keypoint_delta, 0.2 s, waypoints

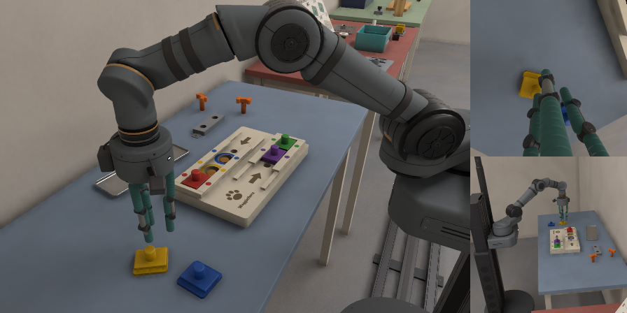R -154 491 520, 1 100 0, 38 -1 92, 37. Base. Camera 555, 0 54 84, 100 0 0

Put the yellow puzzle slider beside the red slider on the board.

R492503473494501501502501498 B500500500
